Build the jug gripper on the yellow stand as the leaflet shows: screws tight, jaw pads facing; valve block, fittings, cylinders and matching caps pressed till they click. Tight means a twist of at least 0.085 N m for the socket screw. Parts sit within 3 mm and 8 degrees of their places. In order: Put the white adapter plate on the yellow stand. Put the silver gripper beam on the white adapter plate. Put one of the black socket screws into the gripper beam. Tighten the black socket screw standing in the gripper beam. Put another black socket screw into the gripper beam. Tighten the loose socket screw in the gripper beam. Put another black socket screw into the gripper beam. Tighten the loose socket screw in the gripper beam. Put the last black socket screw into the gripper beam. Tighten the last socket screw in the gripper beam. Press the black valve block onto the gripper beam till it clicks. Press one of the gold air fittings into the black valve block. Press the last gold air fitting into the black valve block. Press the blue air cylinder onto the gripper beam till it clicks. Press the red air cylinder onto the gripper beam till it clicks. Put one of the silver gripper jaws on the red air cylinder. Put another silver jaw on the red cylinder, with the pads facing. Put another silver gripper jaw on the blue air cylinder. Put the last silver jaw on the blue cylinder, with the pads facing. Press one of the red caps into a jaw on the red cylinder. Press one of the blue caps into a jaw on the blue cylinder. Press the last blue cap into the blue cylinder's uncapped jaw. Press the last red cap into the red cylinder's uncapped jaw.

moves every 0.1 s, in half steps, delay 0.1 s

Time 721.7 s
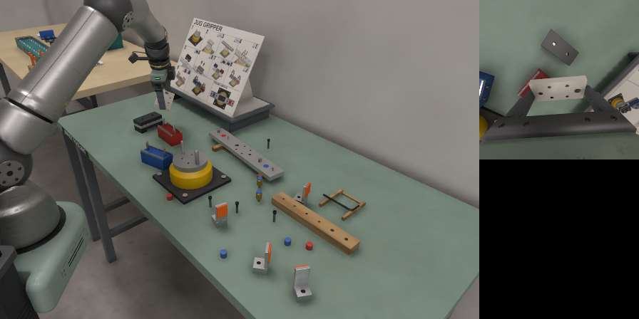C533 R439625545498599515517485598099e434531452

R529482419482568517500
R529484419482570517500
R529484419480570515500
R529486419478568513500
R529488419477568509500
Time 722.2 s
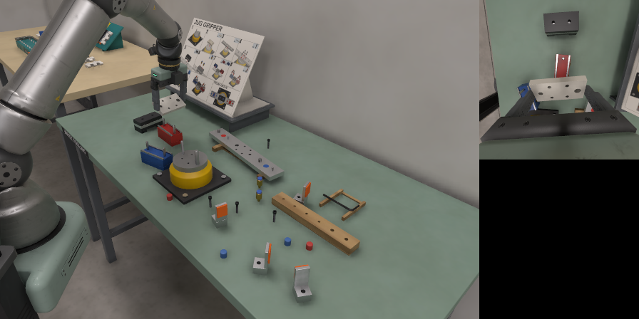C533 R446621525490599503569504572099e434524443

R529490419477568507500
R529492419475568508500
R529494419473568506500
R529496419472568502500
R527498420472566500500
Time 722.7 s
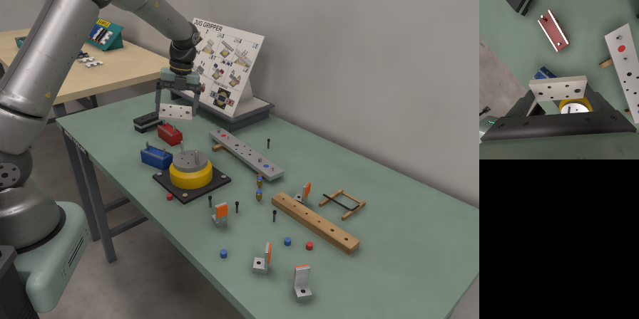C533 R455618501480597489598521504099e432518435

R529502419470566500500e506494483
R529506419469566498500
R530510421467564496500
R526514426469560494500
R522518438473548496500
